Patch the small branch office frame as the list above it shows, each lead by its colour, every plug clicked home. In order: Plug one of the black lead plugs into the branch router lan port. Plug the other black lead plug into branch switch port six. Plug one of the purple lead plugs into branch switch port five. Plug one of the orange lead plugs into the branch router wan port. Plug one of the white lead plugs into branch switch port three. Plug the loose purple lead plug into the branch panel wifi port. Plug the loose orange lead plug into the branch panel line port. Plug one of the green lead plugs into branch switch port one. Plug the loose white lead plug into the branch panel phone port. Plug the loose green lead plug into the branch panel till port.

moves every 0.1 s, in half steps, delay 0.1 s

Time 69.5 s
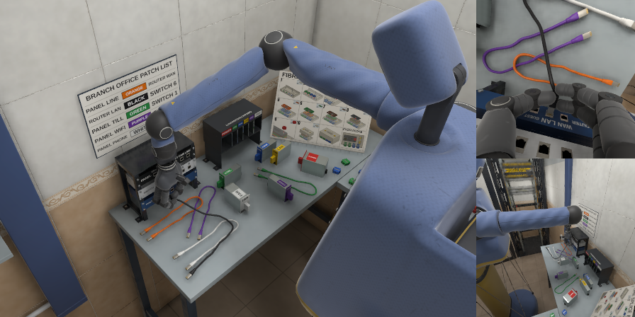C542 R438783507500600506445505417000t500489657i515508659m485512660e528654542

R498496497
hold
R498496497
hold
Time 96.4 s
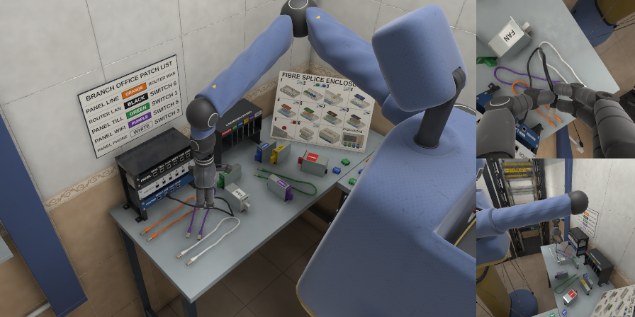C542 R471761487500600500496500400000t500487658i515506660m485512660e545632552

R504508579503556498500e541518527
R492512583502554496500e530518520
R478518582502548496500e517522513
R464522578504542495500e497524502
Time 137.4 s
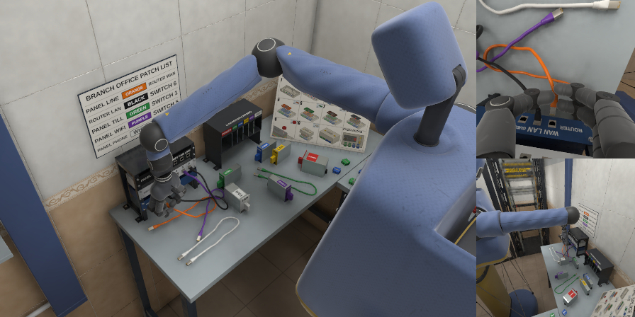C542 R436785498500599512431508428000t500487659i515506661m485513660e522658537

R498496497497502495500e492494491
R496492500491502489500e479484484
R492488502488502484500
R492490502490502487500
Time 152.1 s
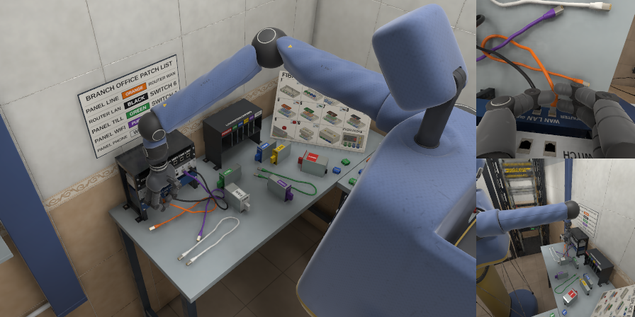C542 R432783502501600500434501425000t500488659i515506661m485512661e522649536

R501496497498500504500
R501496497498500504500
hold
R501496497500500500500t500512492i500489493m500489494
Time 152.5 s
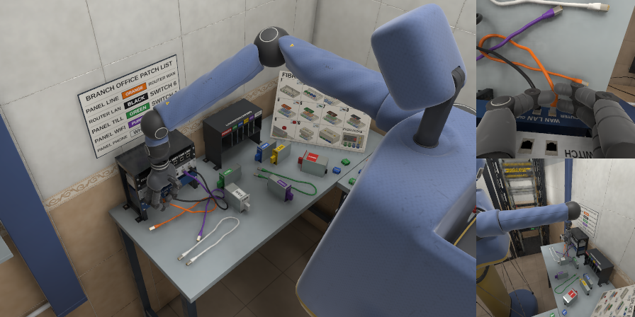C542 R432782502499600497434497425000t500488659i515506661m485512661e524650538

R499496498503500498500t500509495i500492495m500492496
Rt500508495i500493495m500493496
R499498498503498498500i500492495m500492496
R498500501i500493495
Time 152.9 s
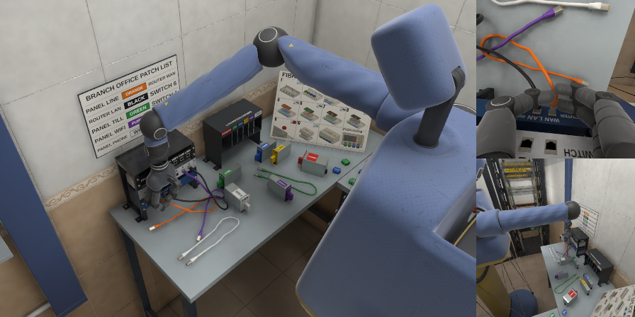C542 R432782502500600499434499425000t500488659i515506661m485513661e523649538

R499500498504498500500m500492496
R500500500503498501500i500492495
hold
hold
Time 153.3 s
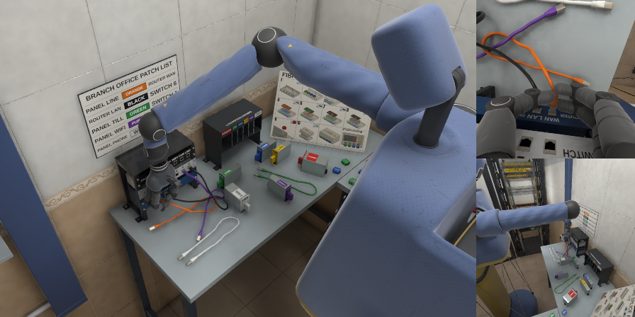C542 R432782502500600500435501424000t500488659i515506661m485513661e522649537

R499498498t500510494i500491494m500491495
R499498498502500499500t500512492i500489493m500489494
R499498498506500499500t500514491i500488492m500488493
R497498499511500499500t500515491i500487492m500487493
R495500499515502498500t500515490i500486491m500486492
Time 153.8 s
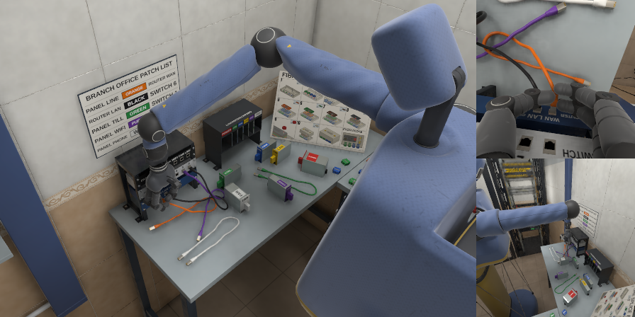C542 R432783502501600503435503424000t500488659i515506661m485513661e521649536

R493500500515502498500
R490498503515502498500
R490496506515502498500
R487496510
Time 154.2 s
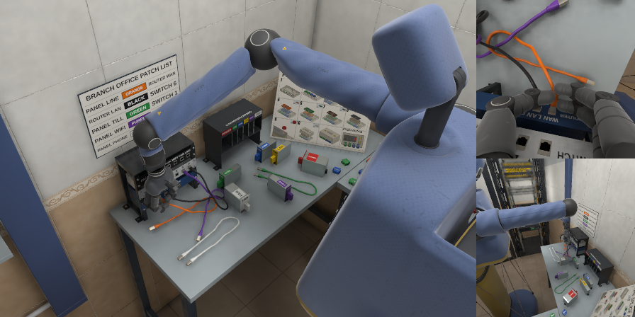C542 R431783502503599513435511425000t500488659i515506661m485512661e517648531

R486494512
R486494512503500501500
R485494513
R481494515
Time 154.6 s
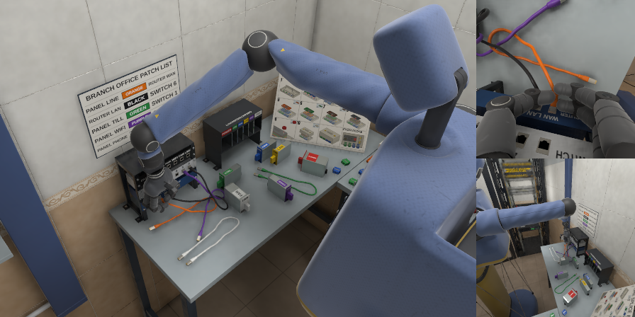C542 R431783503503599516434514426000t500488659i515506661m485513661e515648529

R479494516
R479494519
R499500498500500500500
R501496495
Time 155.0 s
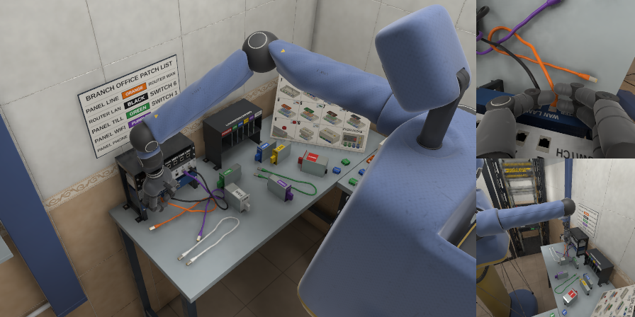C542 R430783504503599516434514426000t500488659i515506661m485513660e514648528

hold
hold
hold
hold
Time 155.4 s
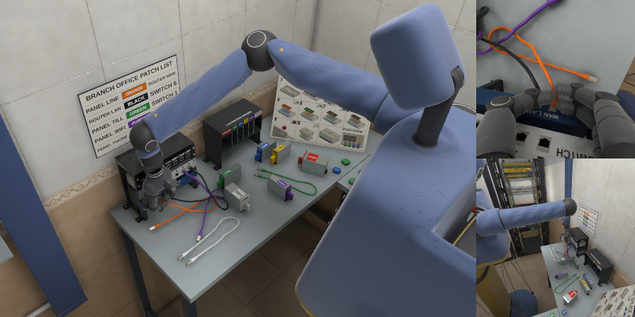C542 R430783504503599516434514426000t500488659i515506661m485513661e515648529

R501494495503500501500
R503494494t500512492i500490493m500489494
Rt500503496i500501496m500497497
Rt500494499i500511499m500505499
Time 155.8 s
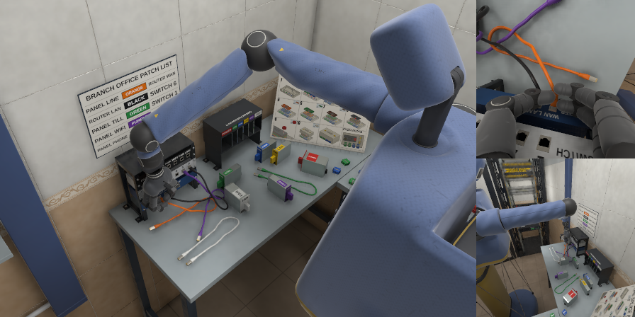C542 R430783504503599516434514426000t500488659i515506661m485513661e515648529

R504496491t500491499i500513499m500507499
R503496494t500491501i500511501m500507500
Rt500496500m500504500
Rt500499500i500502500m500501500
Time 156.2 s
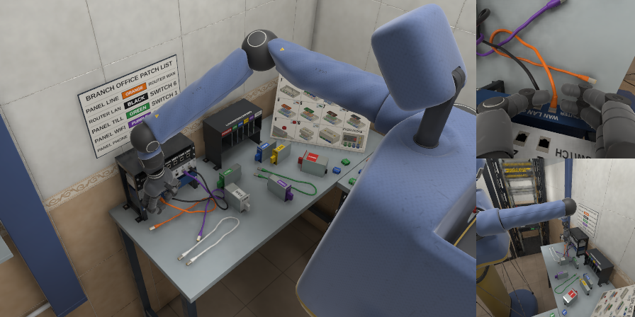C542 R431783503503599517434514426018t500479658i515519660m485519660e515647529

hold
hold
hold
R501486490499502503500t500500501
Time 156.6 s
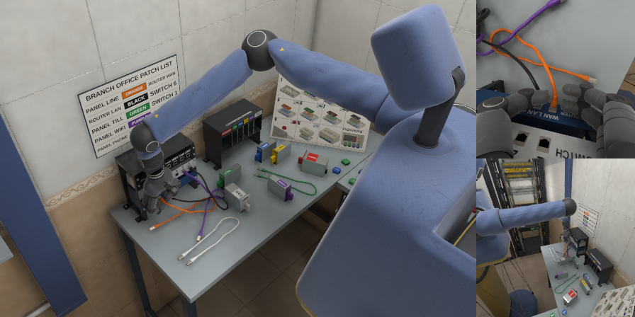C542 R431783503503599517434514426019t500479658i515520660m485520660e515647529

R499474482499504505500
R488466468497506511500
R473470453496508514500
R456484442497508515500e482506480
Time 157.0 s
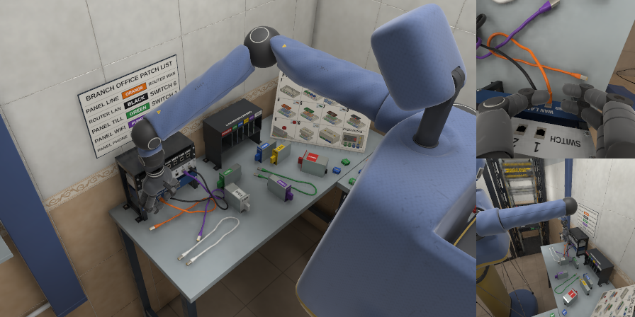C542 R429778499498599515431509428019t500479659i515520660m485520660e516646530

R440502440499508514500e468516465
R439518445497508515500
R445530456497508515500
R461538476496508514500
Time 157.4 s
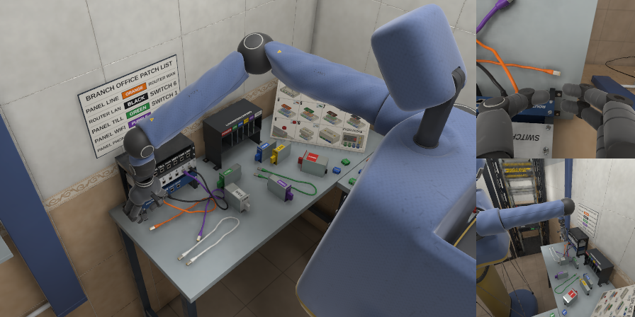C542 R417780487488598514426501432019t500479659i515520660m485520660e512648525

R474542487498506513500
R483538498499504510500
R490534499498502508500
R496536505497500506500e507530508
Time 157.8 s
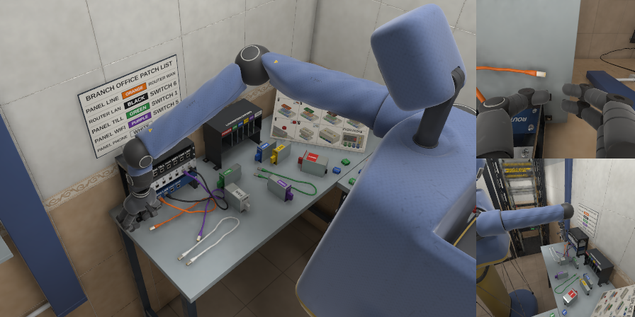C542 R411788485482598513424494435019t500479659i515520660m485520660e510657523

R502544508497500506500e511532512
R506544510497498506500
R508536509497498506500
R510528506
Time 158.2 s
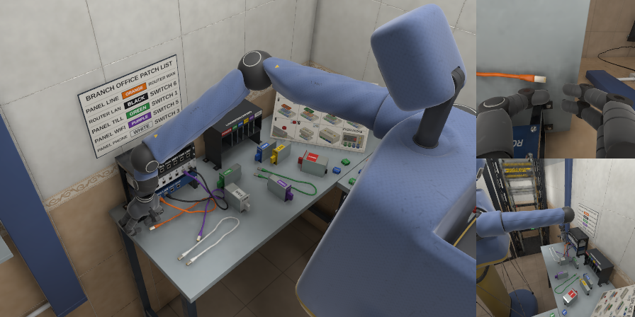C542 R411797487478597510425490435019t500479659i515520660m485520660e512662526

R507516505
R504506500
R504502495
R509500488500496500500
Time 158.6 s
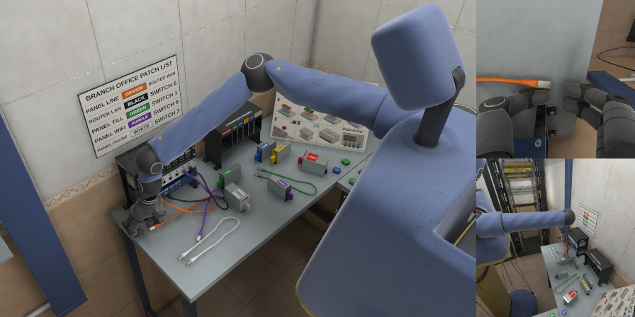C542 R412800488477597510425488435018t500480658i515520660m485520660e514666528

R515500482498492501500
R523500475497486499500
R529500470496482498500e508494509
R533500465498480497500
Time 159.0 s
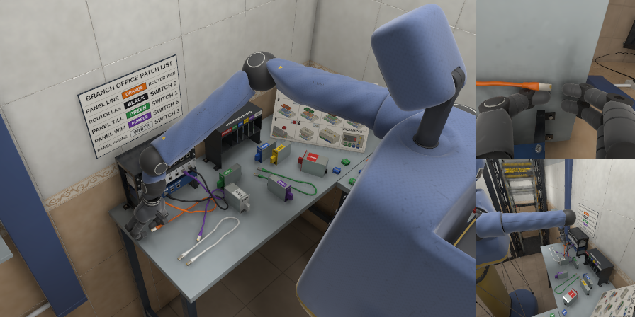C542 R415800485477597507430488430018t500480658i515520660m485520660e516665529

R536500463498478497500t500498501
R539500459495476496500
R540500461495476496500
R536500466496478498500e507492508
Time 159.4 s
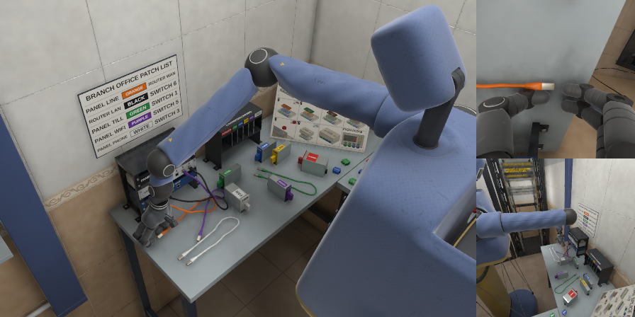C542 R423800478478598501441488420018t500479658i515520660m485520660e518663531

R529498470499484498500
R520494479499488498500
R513486486t500499501
R505474493499494498500
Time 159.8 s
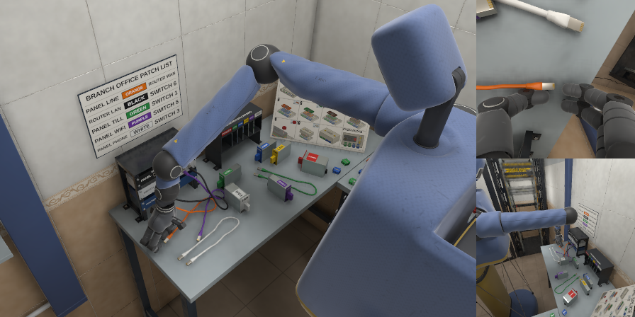C542 R428800473479598498451488414019t500478659i515520660m485520660e518661533

R503466494498496497500t500501500
R501474497
hold
hold
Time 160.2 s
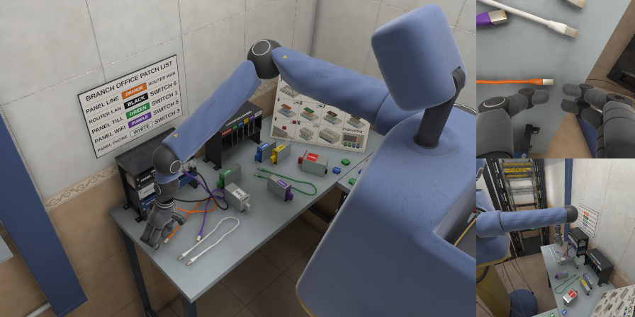C542 R429795472481598497452488413019t500479659i515520660m485520660e519657534

hold
R506492494499488498500
R513484490498476497500
R519474489500464496500
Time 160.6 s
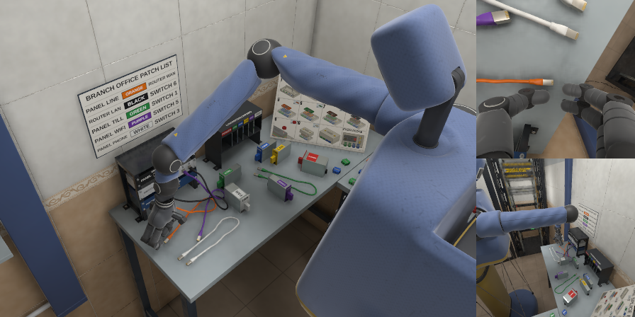C542 R430794472482598495457488411018t500479659i515520660m485520660e519657534

R524470486499454494500e499462498
R532470484498446492500e498456497
R536474482498442492500e495456491
R537478481499440491500
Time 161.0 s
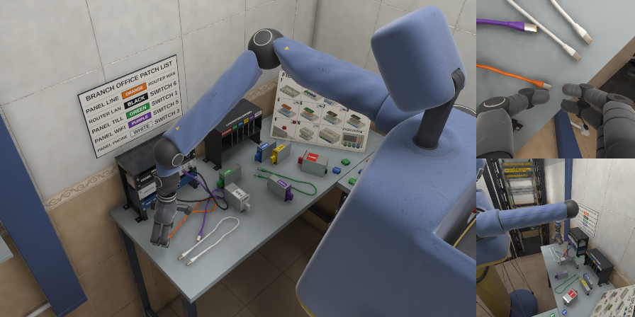C542 R436789469489599489489488401018t500479659i515520660m485520660e520649534

R542486481499440491500
R544490480499442491500
R547498478500442493500e477472472
R542504481500444493500e476470470
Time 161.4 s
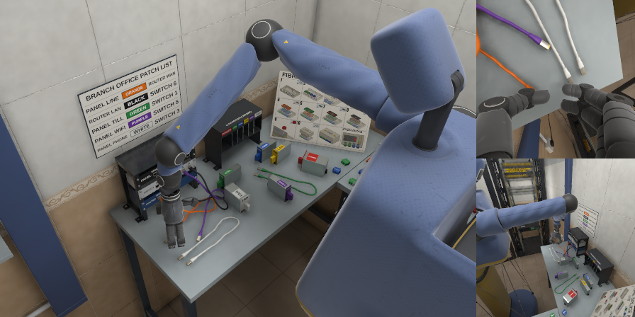C542 R445787465500599487531487406018t500479659i515520660m485520660e518641531

R536506482501450495500
R530514483501456495500
R521512488502464496500
R512518493502472499500
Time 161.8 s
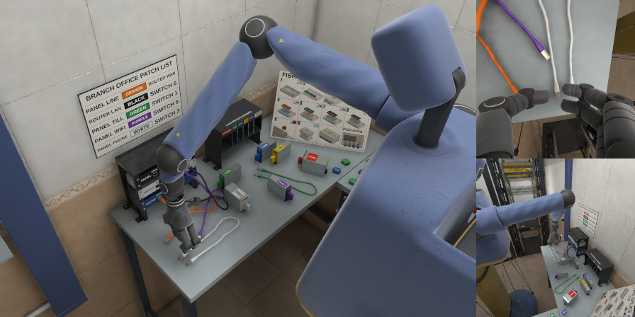C542 R452789462508599489561486422018t500479659i515520660m485520660e513635525

R504518495500480500500e493520495
R501512497500488500500e497524502
R501504497
hold
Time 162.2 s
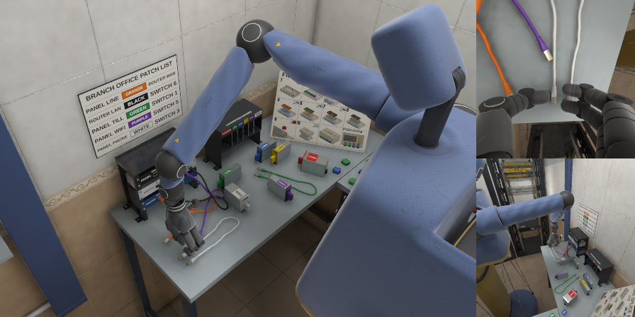C542 R453792462510599490571486431018t500479659i515520660m485520660e511638523

hold
R502508496t500502500i500497500m500497500
R504520495503500501500t500502499i500498500m500499500
R503528494t500502500i500498500m500498500
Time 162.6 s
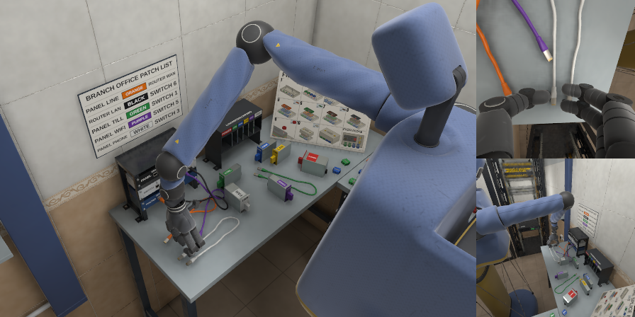C542 R454794462510599490571487431016t500480659i515518660m485519660e511638523

R501528495t500502498i500499499
R501524497t500499500i500500501m500500501
R501518497t500501499i500498499m500498499
R501512497t500503499i500496499m500497499
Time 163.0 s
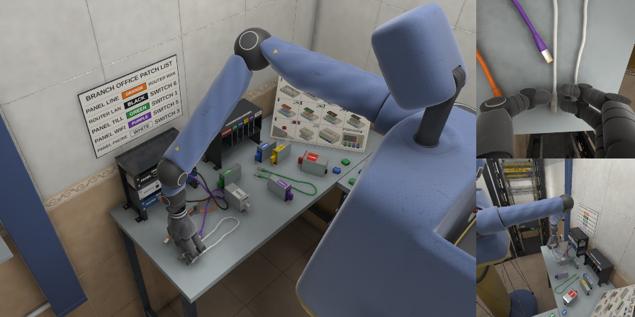C542 R454800462509599491571487431014t500481658i515517660m485518660e510643522

R501506497t500500501i500500501m500499500
Ri500501501
R499500498m500502501
Rm500502501
hold
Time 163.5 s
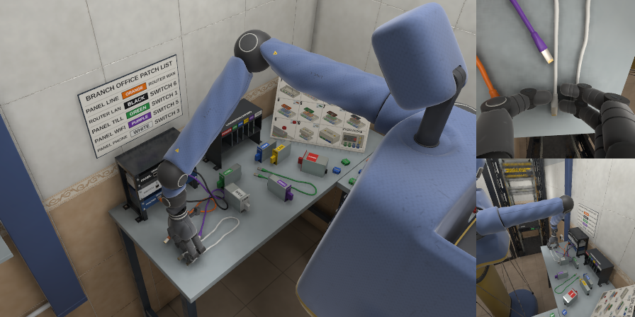C542 R454801462509599491571487431012t500482658i515517660m485516659e510645522

Rt500500501i500499500m500501501
Rt500502499i500498499m500499500
Rt500504498i500497498m500498499
Rt500504498i500497498m500497499
hold
Rt500498502i500501502m500501502
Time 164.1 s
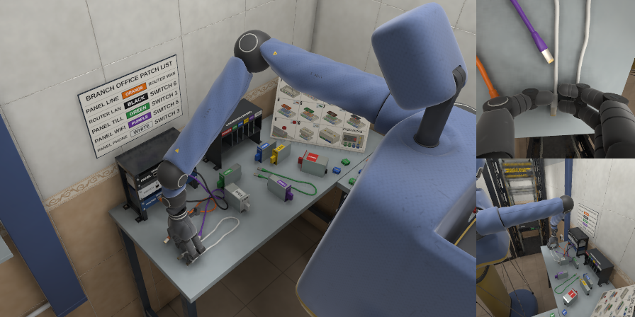C542 R454801462509599491571487431006t500486657i515514658m485514659e510645522

Rt500497502i500502502
Rt500497502
R501500497m500501501
Rt500503501i500497500m500497501
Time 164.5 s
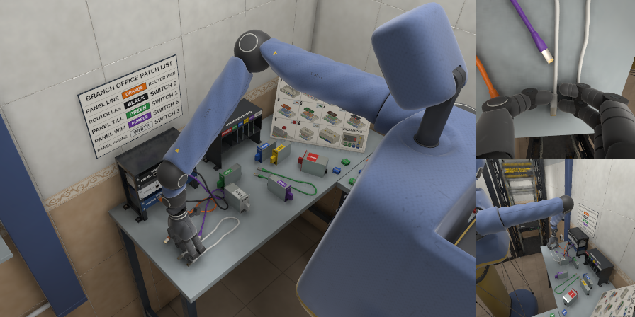C542 R454801462509599491571487431009t500484658i515515660m485515660e510645522

Rt500505501i500495500m500495500
Ri500495500m500494499
Rt500498500i500495500m500499499
Ri500494500
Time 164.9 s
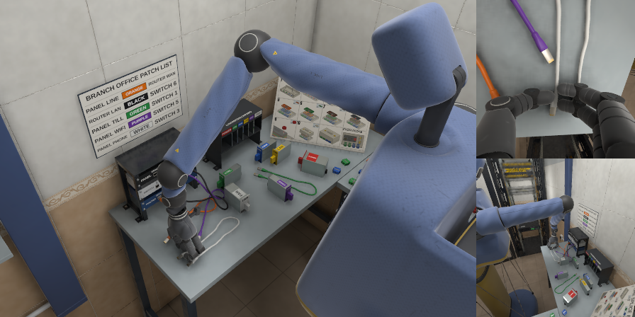C542 R454801462509599491571488431003t500487659i515511661m485514661e509645522

hold
Ri500494499
Rt500503499i500498498m500497498
Rt500508496i500494495m500492496
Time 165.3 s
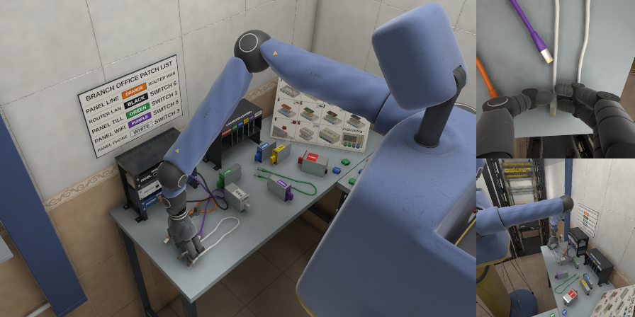C542 R454801462509599491571487431004t500484658i515507661m485514661e509645522

Rt500507497i500496496m500494497
Rt500505498i500496498
Rt500506498i500495498
Rt500506497i500495497
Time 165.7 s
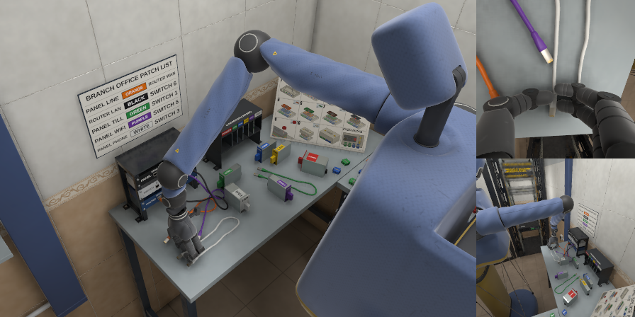C542 R454801462509599491571487431002t500485658i515507660m485512660e509645522

Rt500507497i500494497m500494498
R501502497m500494497
Rt500508496i500493496m500493497
R501500497
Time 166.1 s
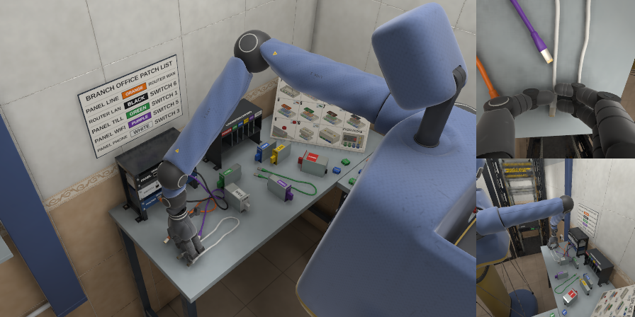C542 R454801462509599491571488431001t500486658i515507660m485512660e509645522

Ri500492496
Rt500509495i500492495m500492496
hold
Rt500510495i500491495m500491496
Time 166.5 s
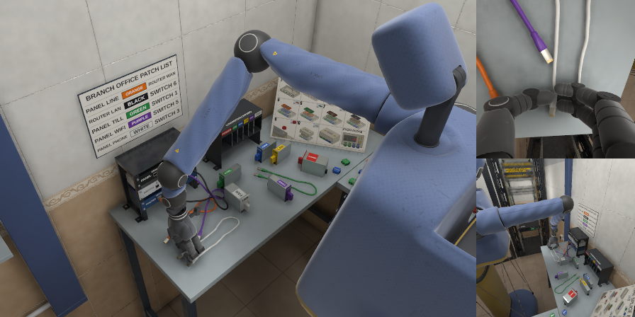C542 R454801462509599491571488431001t500486658i515507660m485512660e509645522

hold
Rt500511494m500491495
Ri500490494
Rt500512493m500490495
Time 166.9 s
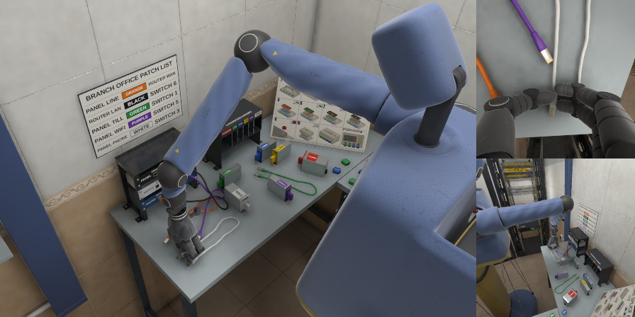C542 R454801462509599491571488431001t500486658i515507660m485512660e509645522

R500498496i500489494
R501484495504500502500t500513493m500489495
R501464497507500508500t500513492i500489493m500489494
R497438499510502510500t500514492i500488493m500488494
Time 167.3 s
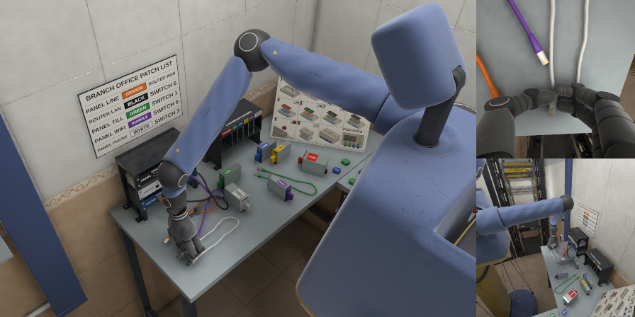C542 R454799461508599493571489430000t500487658i515506661m485511660e509644522

R492422502510506510500t500514491
R482406505509512508500t500515491i500487492e514430501
R472396511506516506500m500487493e516428500
R464390518503518501500e519428501
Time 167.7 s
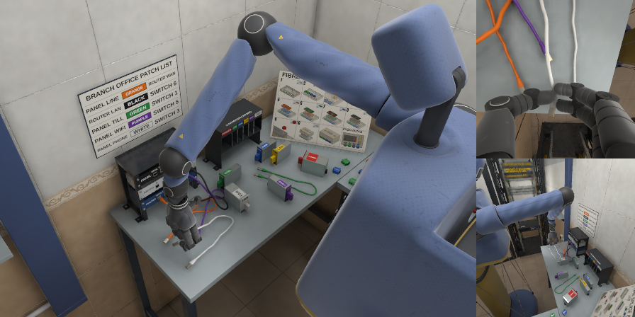C542 R451782463500600499567500426000t500487658i515506660m485511660e512632523

R461390520502522499500
R468394521502526499500
R481394523500530500500
R518404524499540498500e544452528
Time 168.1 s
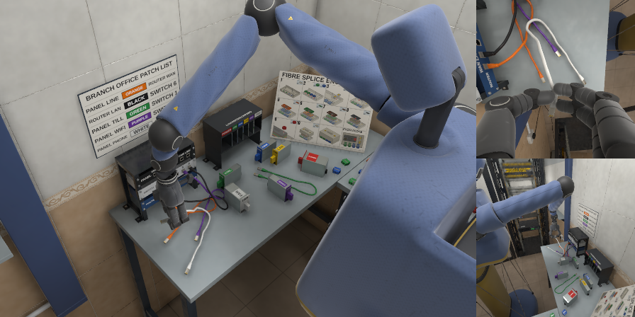C542 R444760468499600500553501415000t500487658i515505660m485511660e517617523

R561422523499548498500e560458544
R593444521502552499500
R607462517502550499500
R610470515499550498500
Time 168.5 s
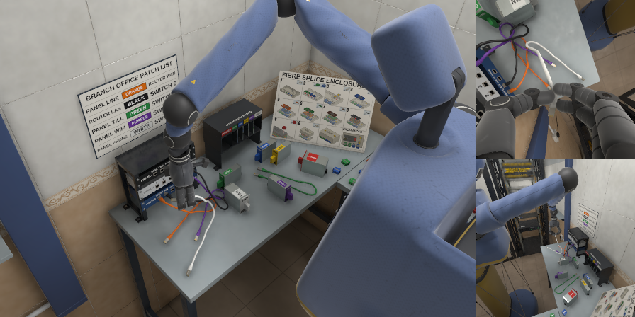C542 R458745473499600501522501402000t500487658i515505660m485511660e529608532

R611474517499550498500e579488558
R610474515498550497500
R609472514500550496500
R612472514500550496500
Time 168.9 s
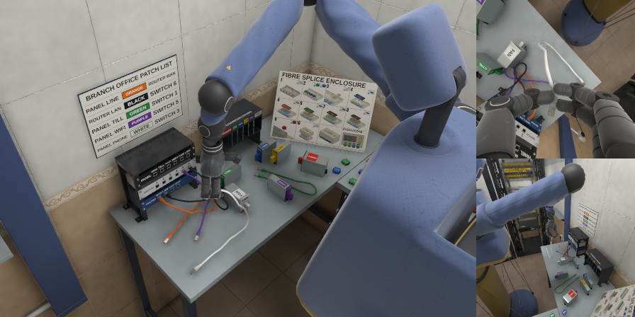C542 R481739477499600500485500401000t500487658i515505660m485511660e546605545

R608476516501550497500e586488545
R578492524501552497500e568502537
R539512533501554497500e546518531
R481536536500544496500e506536519
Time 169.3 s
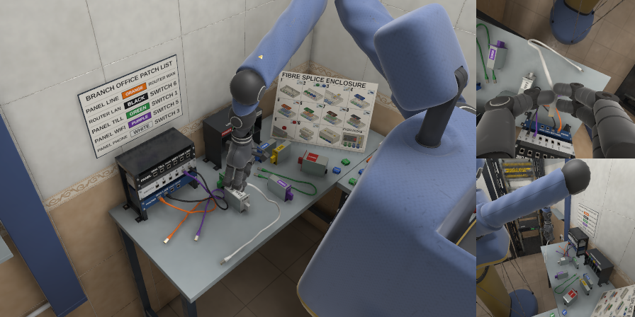C542 R500736482499600501450500413000t500487658i515505660m485511660e563603554

R433550536499530498500e472546504
R408556532501522497500e451550496
R405556531502518499500e449550492
R407556530501518502500e450552489
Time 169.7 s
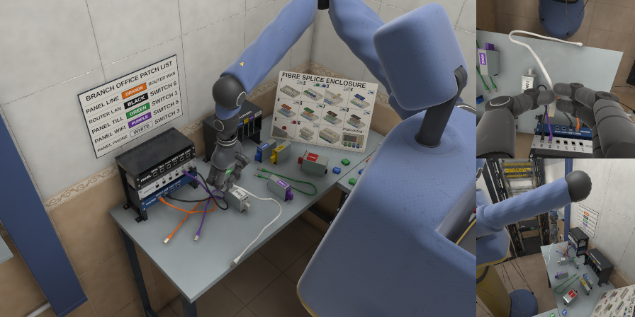C542 R486747490501600500432500427000t500487658i515505660m485511660e558611555

R409554531501518502500e452550488
R409554531501518502500
R408554532501516502500
R410550533503508501500
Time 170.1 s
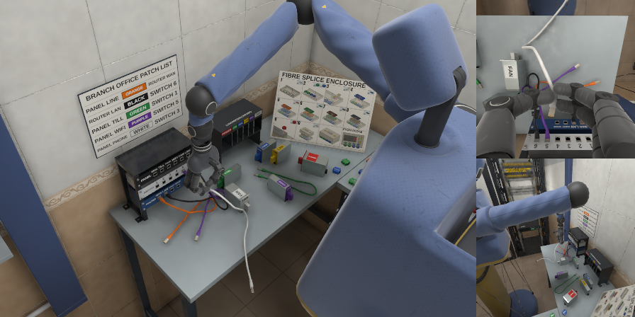C542 R467759497501600499423500436000t500487658i515505660m485511660e547622552

R418542533502500499500e446536471
R429530529500488496500e449522467
R441520527499480494500e450516464
R459510521499480494500
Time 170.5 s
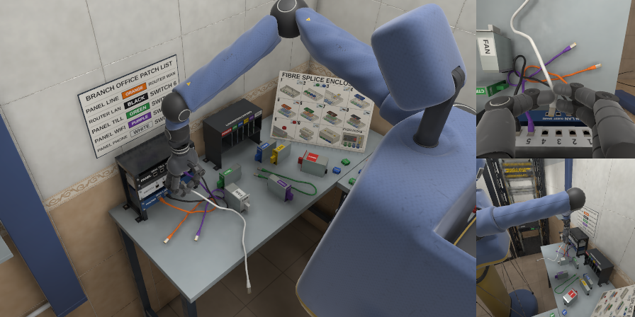C542 R451767504505600498425503434000t500487659i515505660m485511660e536629545

R472504516500482496500
R486502508
hold
R500496496501498502500
